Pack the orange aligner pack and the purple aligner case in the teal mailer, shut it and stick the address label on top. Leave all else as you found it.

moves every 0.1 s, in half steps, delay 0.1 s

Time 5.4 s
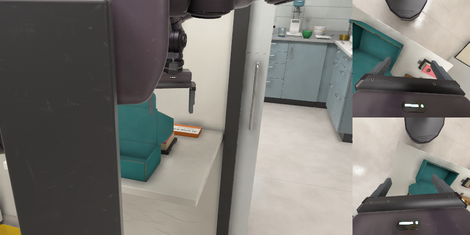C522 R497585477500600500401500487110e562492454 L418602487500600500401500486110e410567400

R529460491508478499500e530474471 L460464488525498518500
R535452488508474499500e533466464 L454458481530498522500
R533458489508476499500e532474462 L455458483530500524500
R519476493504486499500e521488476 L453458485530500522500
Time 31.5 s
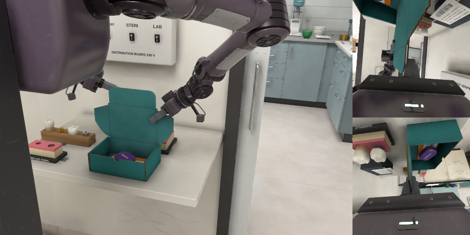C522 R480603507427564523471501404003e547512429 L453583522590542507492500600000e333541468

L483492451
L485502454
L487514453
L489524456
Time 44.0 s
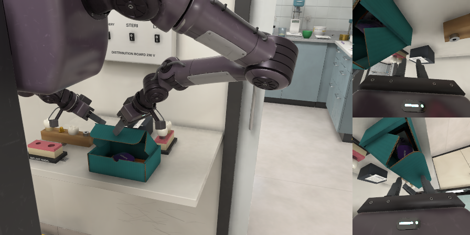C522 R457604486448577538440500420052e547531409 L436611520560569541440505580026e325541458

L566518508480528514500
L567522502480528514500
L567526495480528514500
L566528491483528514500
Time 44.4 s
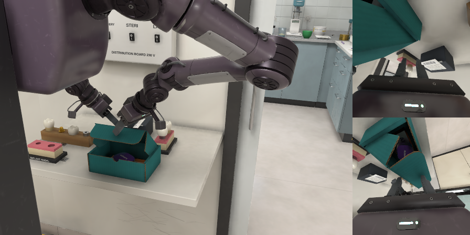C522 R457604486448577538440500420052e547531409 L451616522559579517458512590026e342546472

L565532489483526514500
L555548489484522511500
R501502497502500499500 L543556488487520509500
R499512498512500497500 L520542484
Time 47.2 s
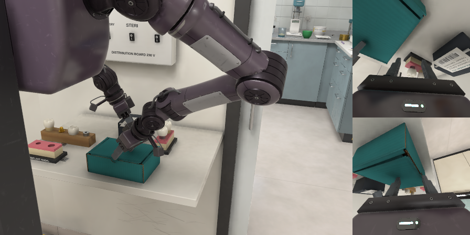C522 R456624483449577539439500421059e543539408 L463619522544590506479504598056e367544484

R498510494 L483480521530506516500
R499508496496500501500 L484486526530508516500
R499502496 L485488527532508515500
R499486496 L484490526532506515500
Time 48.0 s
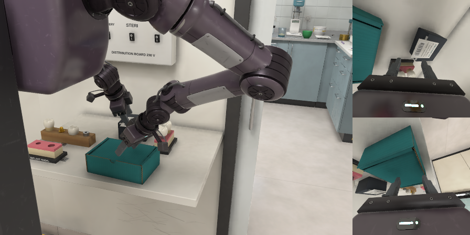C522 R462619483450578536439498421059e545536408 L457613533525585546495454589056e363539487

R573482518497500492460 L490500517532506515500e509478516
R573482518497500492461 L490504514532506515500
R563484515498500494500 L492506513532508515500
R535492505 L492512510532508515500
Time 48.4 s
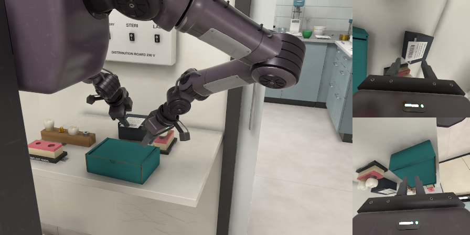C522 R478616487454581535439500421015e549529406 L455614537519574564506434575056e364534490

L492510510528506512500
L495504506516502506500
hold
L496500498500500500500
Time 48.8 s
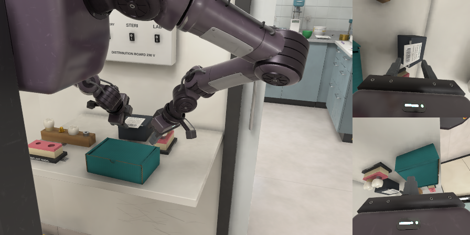C522 R481615488454582535439500421000e550528405 L454615539516564575513423563056e369531493

hold
hold
L502508506
L506516515
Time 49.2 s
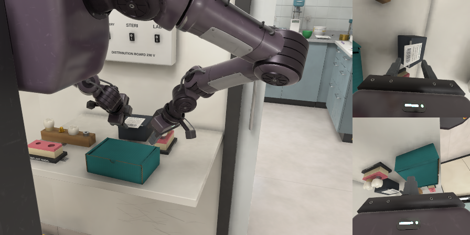C522 R481615488454582535439500421000e550528405 L454616539516564575514423563056e369531493

L508520522
L506520523
L501516516
L500508510
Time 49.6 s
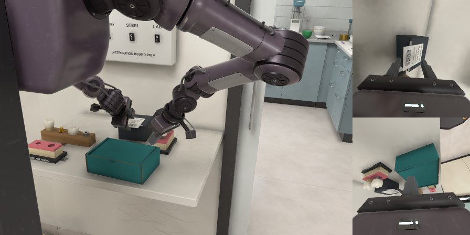C522 R481615488454582535439500421000e550528405 L456621544516564575514424563056e374533492

L498502504
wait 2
L499498498500500500460
L499498498500500500460
L499498498500500500460
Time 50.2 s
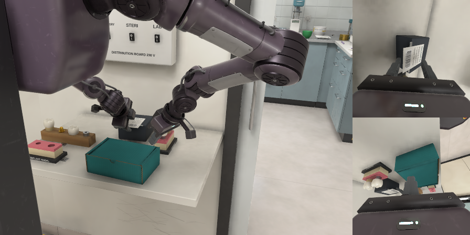C522 R481615488454582535439500421000e550528405 L456621545516565575514424563056e374533492

hold
hold
L496498498500500500460
L497498499500500500467
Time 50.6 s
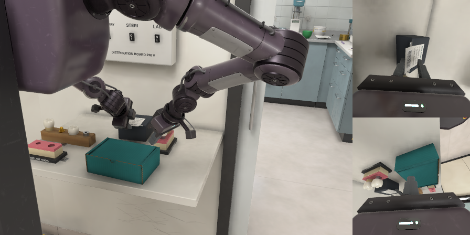C522 R481615488454582535439500421000e550528405 L456621545516565575514424563026e374533492

hold
hold
hold
hold
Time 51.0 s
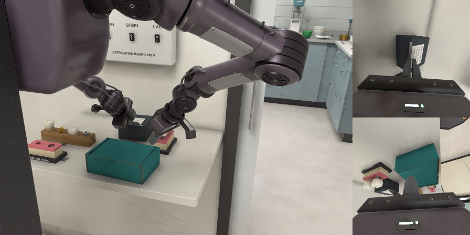C522 R481615488454582535439500421000e550528405 L456621545516565575514424563000e374533492

hold
L497490492
L494476485
L492454474
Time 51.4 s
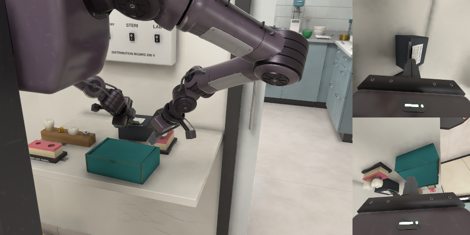C522 R481615488454582535439500421000e550528405 L456620544516565575514424563000e374533492

L492422474
L494414463
L494422446500502500500
L496446427500504500500
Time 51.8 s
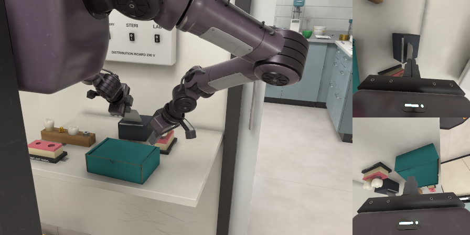C522 R481615488454582535439500421000e550528405 L455604537517565574514424563000e365530493

L499476411500504500500
L503494401500506500500
L501498400498506501500
L500498401498506501500
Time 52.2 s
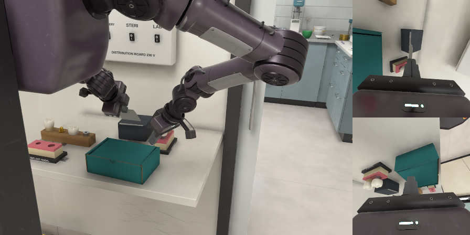C522 R481615488454582535439500421000e550528405 L455599517520565573517424563000e362530492

L497502397498508501500
L499518406498510501500
L500546422497510499500
L501550448497508499500
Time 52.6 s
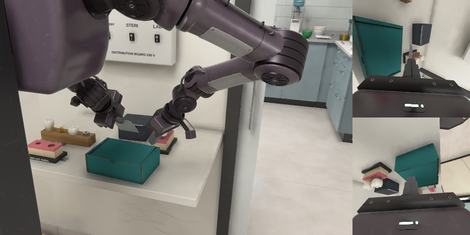C522 R481615488454582535439500421000e550528405 L455602496524566571522425563000e366531493

L500526478
hold
hold
hold
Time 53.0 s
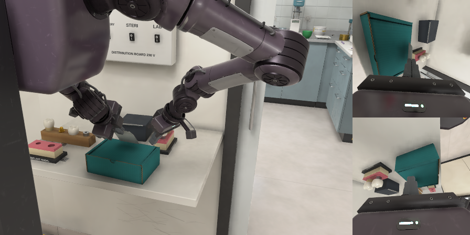C522 R481615488454582535439500421000e550528405 L456607491526567570523426563000e372530494

L496498498
R499498498 L498502497
L495516493
L494530487
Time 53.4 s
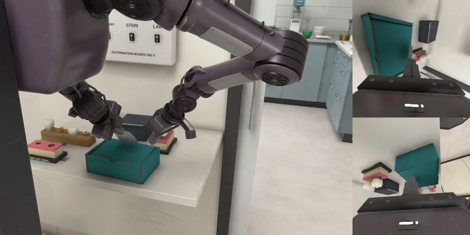C522 R481615488454582535439500421000e550528405 L455608491526567570523426563000e372530494

L493532483
R494500502 L491532480
R470504516 L491534480
R445508530500502500500e476526546 L491536484
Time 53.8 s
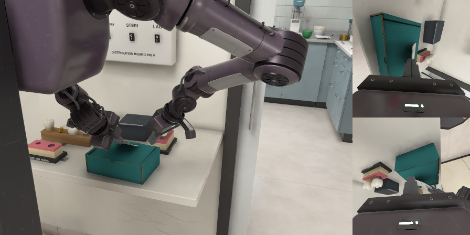C522 R480615488454582535439500421000e550528405 L454615487526567570523426563000e377530494

R434510538500506500500e469530553 L493534490
R433510541 L495530496500500500514
R434512538502504499500 L496518498
R441514534502504499500
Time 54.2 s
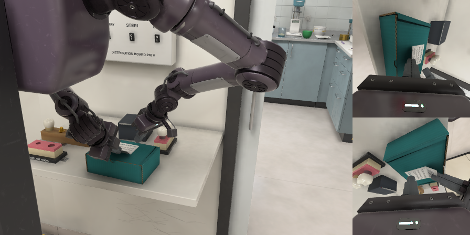C522 R466618497455582536437500422000e543534416 L453623486526567570523426563000e382532492

R464524518
R488532503499502498500
R499526498
R501516497 L498496494
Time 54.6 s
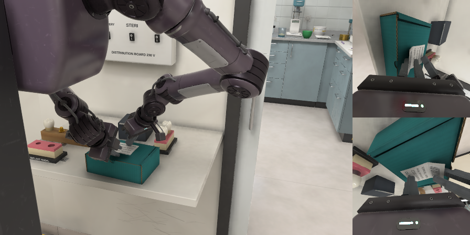C522 R460624501456582537435500424000e537540421 L453623486526567570523426563014e382532492

R501510497 L492478478
R498506497500500500500 L479462466500498500500
R496494491 L446454479500486500500
R491484480 L417454499500470500540
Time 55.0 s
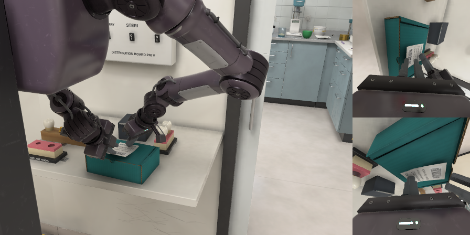C522 R460624501456582538435500424000e536540421 L450617481524567570522426563014e381532493

R485490467 L404458515500464500540
R483508454 L402460524502464499540e410498489
R487514467 L404460530502464499540e407494484
R497514488 L404462530500462500540e410488482
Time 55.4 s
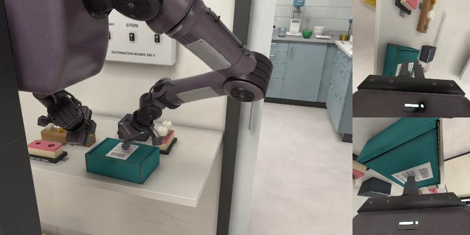C522 R457624494456582537435500424000e538541418 L429608485506567574505426567017e364531492

L406464528501462502540
R501506497 L414466527501466502540
R498494489 L446480517500480500527
R494484480e509490499
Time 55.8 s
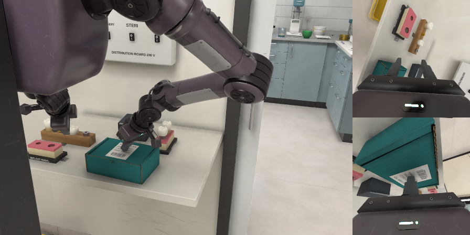C522 R457624493456582538435500424000e538541417 L410601491486567573487426566057e345528487

R487490467 L499496498
R485506457
R491516465
R497514488
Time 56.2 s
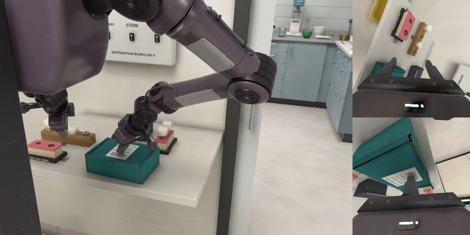C522 R454624486456582537435500424000e539541414 L409600492485567573487426566080e342527487

hold
R499506498 L500502500
R499490498
R504470495499500498540
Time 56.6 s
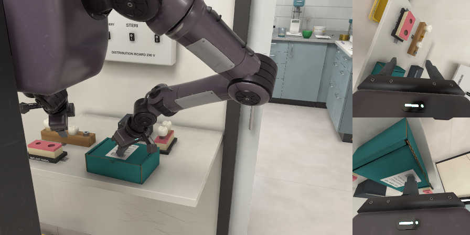C522 R454625485456582537435500424000e539541413 L409600491485567573487426566080e343527487

R529450478500500500540
R559444455500500500540
R572442446500500500540
R575442446500500500540
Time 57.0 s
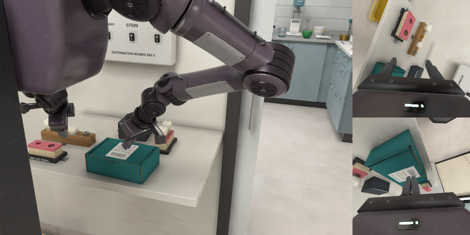C522 R463614479457582537435500424009e546535407 L409600492485567573487426566080e343527487

R573444447501500502540
R565448453501500502540
R537468472500498500535
R510490490
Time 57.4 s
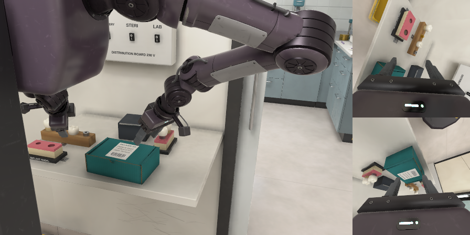C522 R478602469456582538435500424067e555518391 L410600491485567573487426566080e343527487

hold
hold
hold
hold
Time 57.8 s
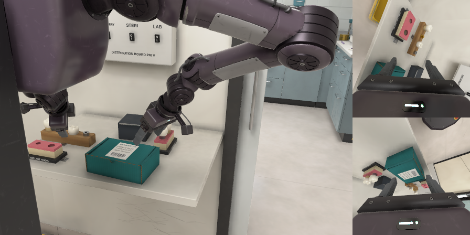C522 R478602468456582537436500424080e555517390 L410600492485567573487426566080e343527486

hold
hold
R499500498
hold
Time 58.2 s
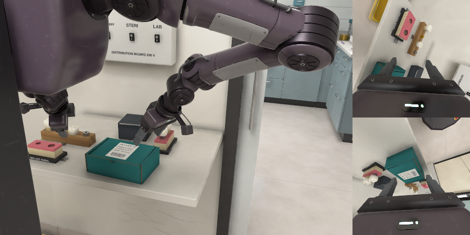C522 R478602468456582537436500424080e555517390 L410600491485567573487426566080e343527487

hold
hold
hold
hold
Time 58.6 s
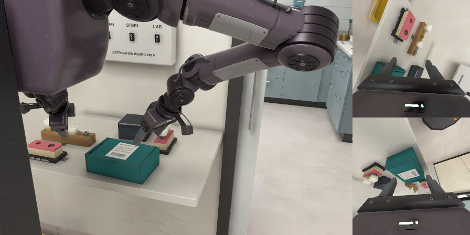C522 R479602468456582537436500424080e555517390 L410600492485567573487426566080e343527487

hold
hold
hold
hold
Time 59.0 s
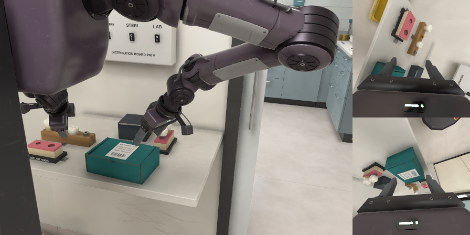C522 R479602468456582537436500424080e555517390 L410600491485567573487426566080e343527487

done
